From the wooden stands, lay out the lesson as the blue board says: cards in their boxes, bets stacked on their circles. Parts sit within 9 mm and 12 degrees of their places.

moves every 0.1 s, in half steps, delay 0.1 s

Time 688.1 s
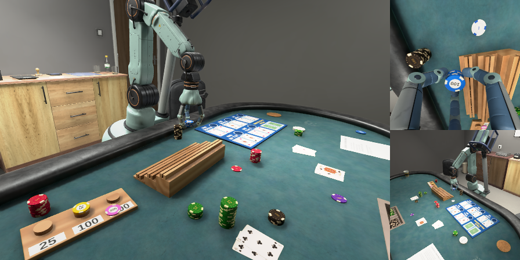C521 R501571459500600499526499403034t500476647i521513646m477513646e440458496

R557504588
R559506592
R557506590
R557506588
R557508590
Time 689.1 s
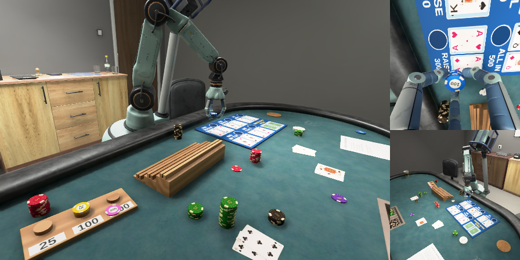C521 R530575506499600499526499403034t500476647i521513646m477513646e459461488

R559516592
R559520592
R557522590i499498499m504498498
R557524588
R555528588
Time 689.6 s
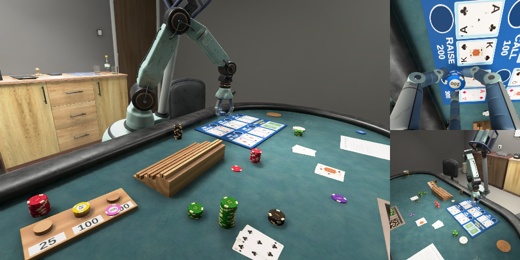C521 R545580530500600499526499403034t500476647i521512646m477513646e479468497

R553534582
R545536572
R534534554
R522526532
R512512516
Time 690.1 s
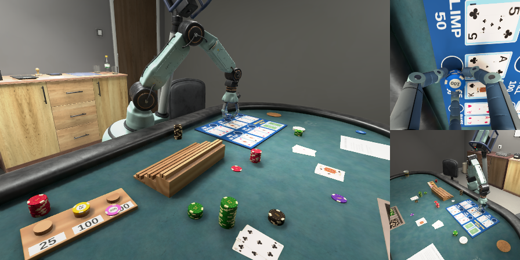C521 R557589550500600499526499403034t500476647i522512646m477514646e496479511

hold
hold
hold
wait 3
R500502502
R500504506
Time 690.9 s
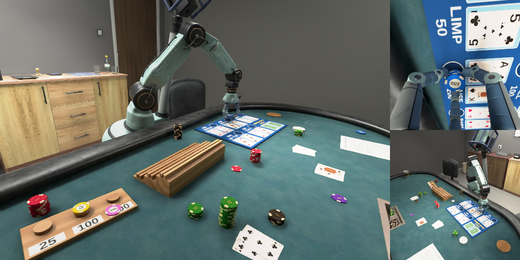C521 R558590551500600500526500403034t500476647i522512646m477514646e496479511

R500504510
R500504508i498500500m502497499
R500506504
R502508500
R500508500
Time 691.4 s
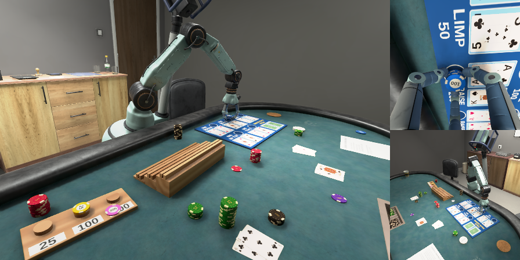C521 R558591552500600500526500403034t500476647i521513646m477513646e497480512

R500506500
R500500500
hold
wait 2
Ri498498499m503498499
hold
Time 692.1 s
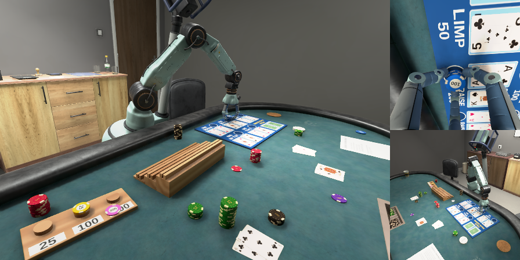C521 R558591552500600500526500403034t500476647i521513646m477513646e497480512

Rt500502500i499499500m502499500
Rt500501500i500501500m500499500
Rt500498500i502501500m498501500
Rt500495500i504502500m497502500
Ri504502500m497502500
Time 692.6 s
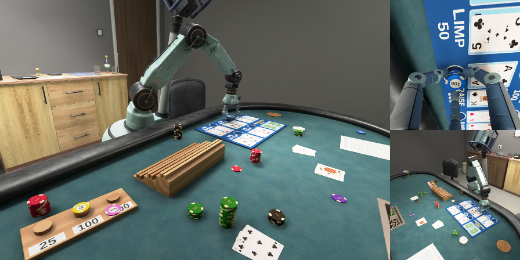C521 R558591552500600500526500403035t500476647i522514646m476514646e497480512

Rm498501500
Rt500498500m501499500
Rt500498500
hold
R498500498t500499500
R498498496t500505500i497497500m503498500
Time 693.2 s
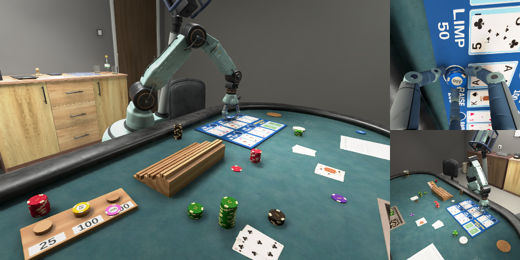C521 R558591552500600500526500403042t500471647i525515646m475514646e497480512

hold
Rt500505500i496497500m503498500
Rt500505500i496498500m503498500
Rt500501500i500501500m504498500
Rt500503499i497498499m502499499
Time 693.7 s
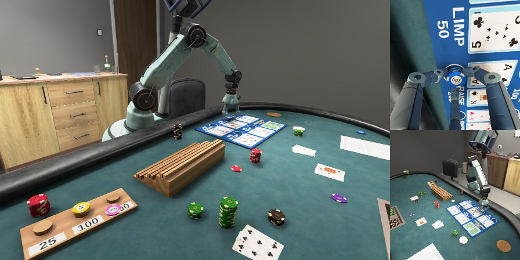C521 R557591552500600500526500403034t500476647i522513647m478513647e497480512

R498494498i496497498m503498498
R494478494m502499499
R480470478
R456476452i497498499
R439486430
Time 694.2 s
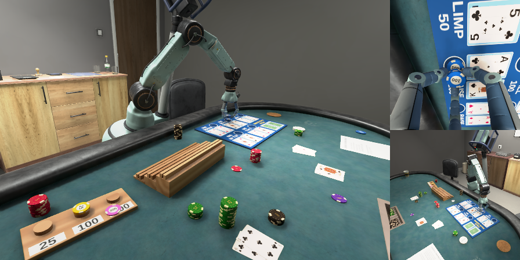C521 R552586546500600500526500403034t500476647i522513646m478513646e491475507

R431494422
R431502420
R433508422
R442512436
R460516456
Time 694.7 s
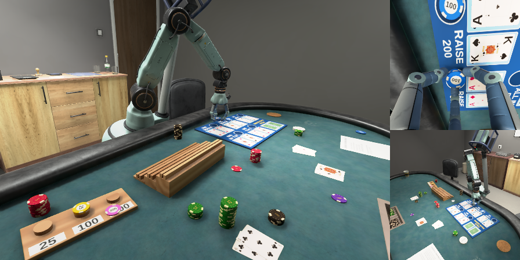C521 R536587527500600500526500403034t500476647i522513646m478513646e479467497

R478514476
R492508490
R498502498
hold
hold
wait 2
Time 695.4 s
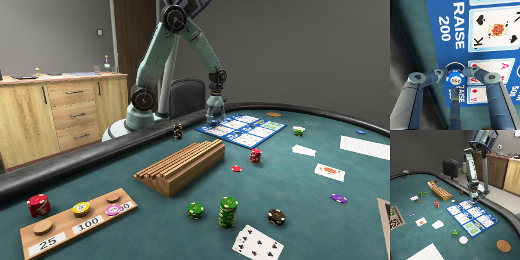C521 R532589523500600500526500403034t500476647i522513646m478513646e475466495

hold
R502502500
R502506502
R502508504
R502508502
R502508500
R500506500
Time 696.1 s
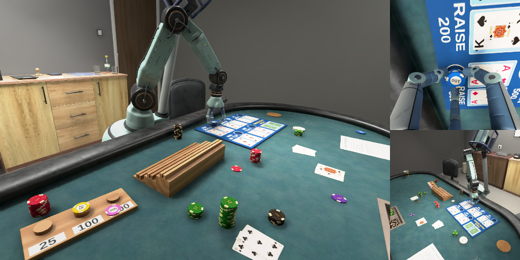C521 R532591523500600500526500403034t500476647i522513646m478513646e477467495

R498506500
R500500500i497499499m503498499
hold
hold
hold
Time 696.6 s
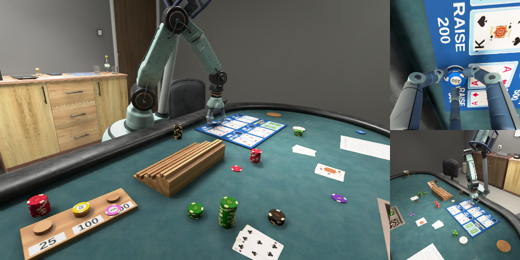C521 R532591523500600500526500403034t500476647i522513646m478513646e477467495

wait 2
Rt500502499i498498499
Rt500501500i499500500m501500500
Rt500499500i501501500m499501500
Rt500496500i503502500m497502500
Rt500495500i504502500m495502500
Ri504502500m497502500
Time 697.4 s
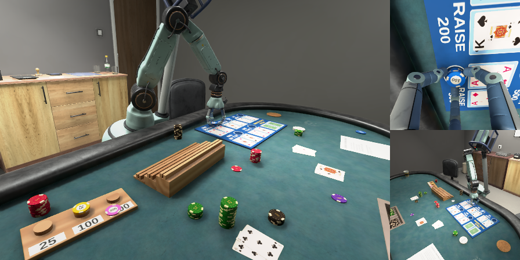C521 R532591523500600500526500403040t500473647i524515646m475514647e477467495

Rt500496500i502501500m499501500
hold
hold
R498496498
R498492496t500505500i496497500m504497500
hold
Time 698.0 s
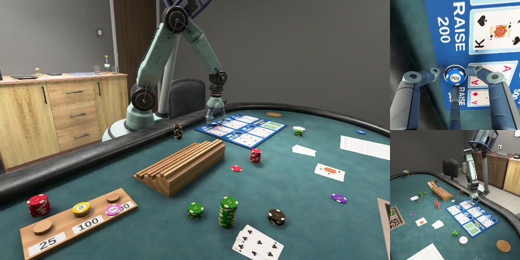C521 R532591523500600500526500403045t500469647i526516646m474516647e477467495

Rt500505500m504497500
R500500500t500505500i496497500m504497500
Rt500505500i496497500m504498500
Rt500501500i500499500m501500500
Rt500503498i496498498m504498498
hold
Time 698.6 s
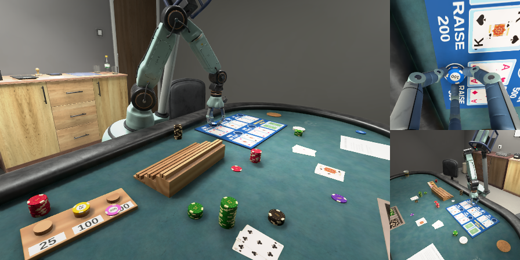C521 R532590523500600500526500403034t500475647i522513647m479513647e476466495

R500498500
R504484500m503498499
R514474500
R544476502
R576484505
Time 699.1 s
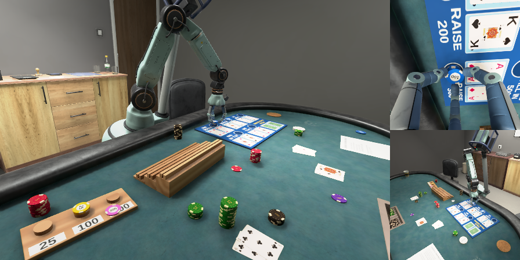C521 R536586523500600500526500403033t500475646i521513646m479512647e476466495

R594490505
R600494505
R600498505502500498500
R600502505
R602502505
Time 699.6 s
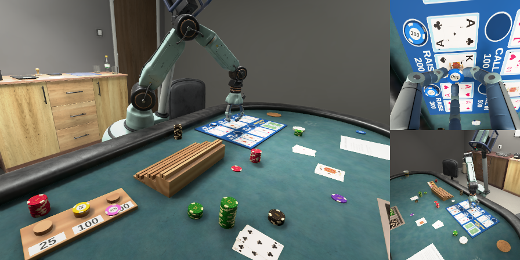C521 R560584524500600500526500403033t500475646i521513646m479512647e489473498

R602504503
R594510503
R580512505
R558514504
R538514502
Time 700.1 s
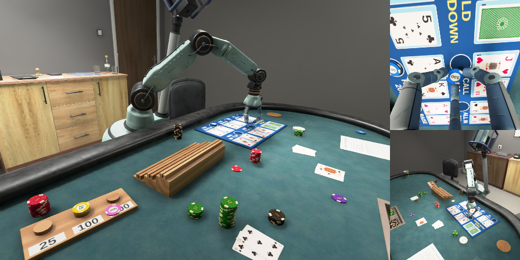C521 R585586524500600500526500403033t500475646i521513646m479512647e506488503

R516508500
hold
hold
hold
hold
hold
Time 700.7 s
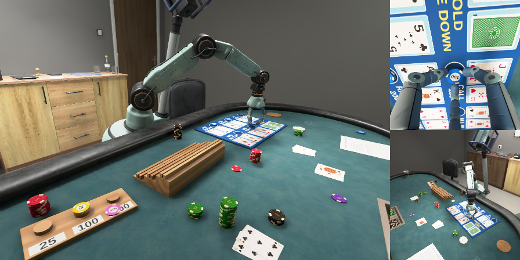C521 R588588525500600500526500403033t500475646i521513646m479512647e510492504

hold
R500510500
R500516500
R498516500i497497499
R500510500
hold
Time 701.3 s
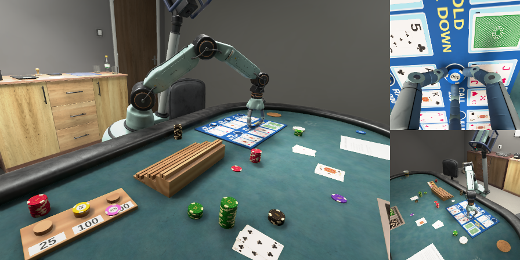C521 R588591525500600500526500403033t500475646i522513647m479512647e511493504

R500502502t500502500i498498499
Rt500501500i499499500m501499500
R500500500t500499500i501501500m499501500
Rt500497500i503502500m497502500
Rt500495500i504503500m495503500
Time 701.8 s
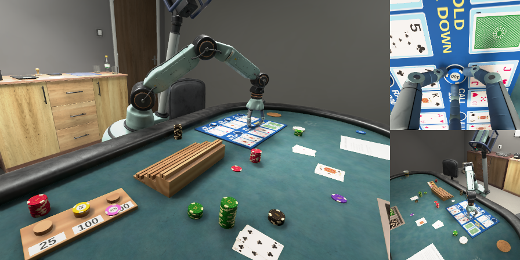C521 R588591525500600500526500403036t500474647i523514647m478513647e511493504

Rm496502500
hold
hold
R500498500
R500490500
R500482500
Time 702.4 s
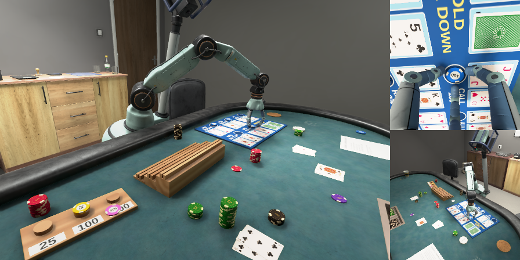C521 R588591525500600500526500403044t500470647i526516647m474515647e510492504

R500486500
hold
R500500500
hold
R498498498t500498500i502501500m498501500
R488486488
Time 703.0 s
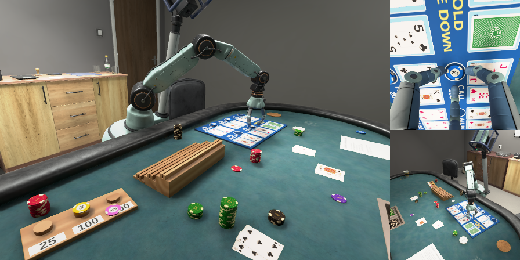C521 R588588525500600500526500403045t500469647i526516647m474515647e510492504

R476472472m498501500
R458464448i501500500
R441464430
R433468422
R431474420
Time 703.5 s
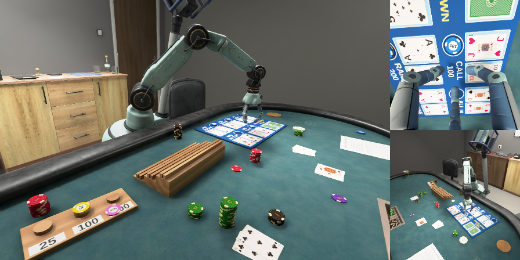C521 R575580510501600501526500403049t500468647i528516647m472516647e497479495

R431478418
R431480418
R431484418
R429488417
R429488415
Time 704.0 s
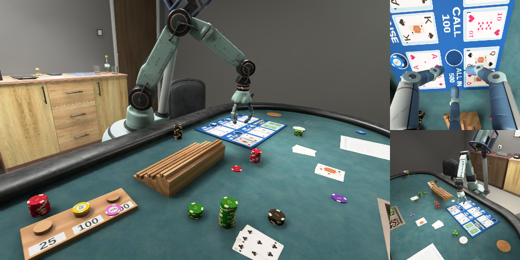C521 R556575487501600501526500403049t500468647i528516647m472516647e479469487

R431488418
R431490418
R431492416
R431494416
R429494417
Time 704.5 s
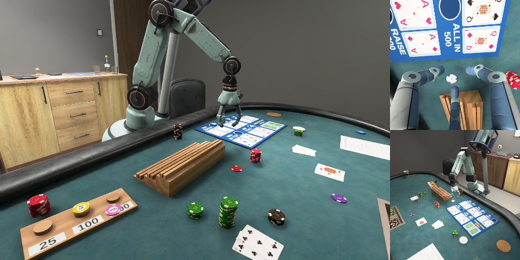C521 R536572464501600501526500403049t500468647i528516647m472516647e465463484

R429494417
R431496416
R433496416
R431496416
R433498416
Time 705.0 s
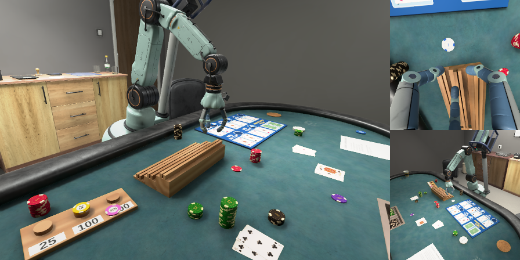C521 R516571442501600501526501403049t500468647i528516647m472516647e457461485

R433498416
R433498416
R431500416
R431500416
R431502414
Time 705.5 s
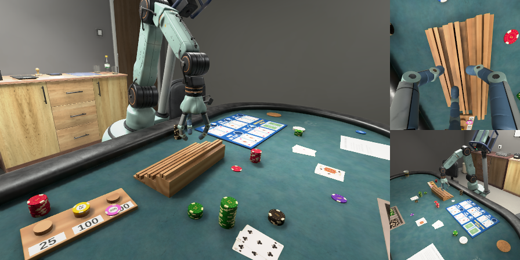C521 R497571419501600501526500403049t500468647i528516647m472516647e458462482

R431502414
R431504414
R431504414
R431504414
R429504411
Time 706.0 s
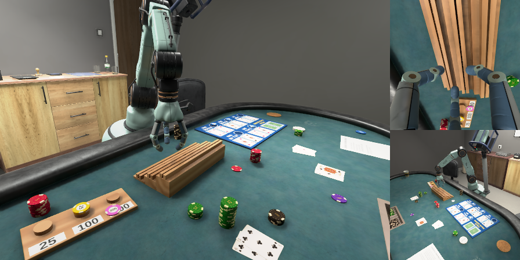C521 R479571398500600501526500403049t500468647i528516647m472516647e460465473

R431506416
R431508416
R431508414
R431510416
R431512416
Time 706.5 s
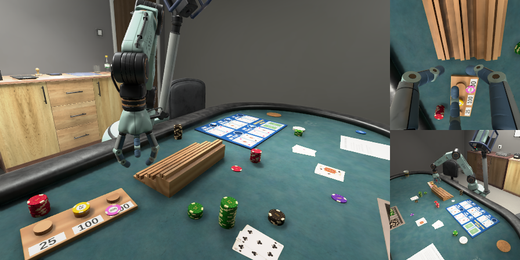C521 R457573373500600501526501403049t500468647i528516647m472516647e456474452

R429514415
R431516416
R433522420
R439526426
R452528444
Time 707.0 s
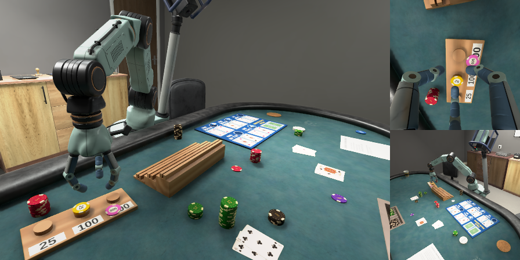C521 R439578351500600501526501403049t500468647i528516647m472516647e448487432

R468528464
R486518482
hold
hold
hold
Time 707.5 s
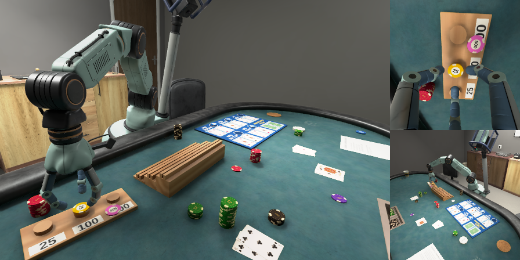C521 R434582346500600500526500403049t500468647i528516647m472516647e445492428

hold
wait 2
R500514500
R502528498
R502534498
R502530500
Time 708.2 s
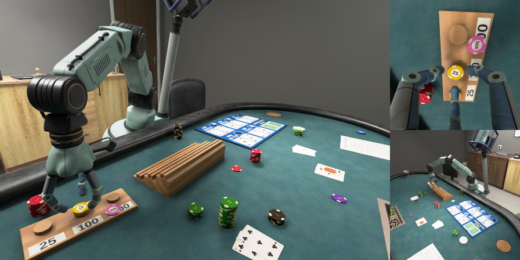C521 R435586346499600500526500403049t500468647i528516647m472516647e445494426

R502518500
hold
hold
Rt500506500i495497500m505497500
hold
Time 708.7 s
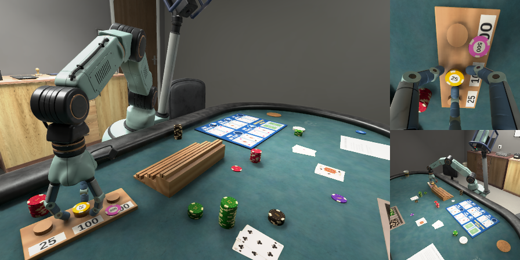C521 R435589346499600500526500403047t500469647i527516647m473516647e446494426

Rt500506500
Rt500506500i495497500m505497500
Rt500506500i495497500m505497500
Rt500506500i495497500m505497500
Rt500503498i497498498m504498498
Rt500503498i496497498
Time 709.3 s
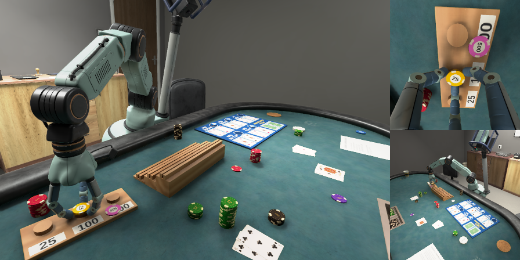C521 R435589346499600500526500403034t500476648i522513648m478513648e446494426

R500498500
R502482504i496498498
R506464512
R522452536
R538450560
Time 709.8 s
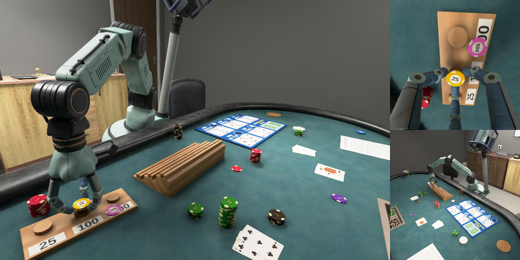C521 R436584348499600500526500403033t500476647i522513646m478513647e447489431

R549456578
R553464586
R555472590
R555480592
R557484592
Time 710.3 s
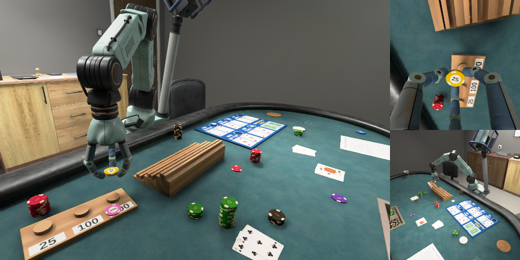C521 R450574370499600499526499403033t500476647i522513646m478513647e455473452

R559486594
R557488594
R557490592
R557494592
R559496594
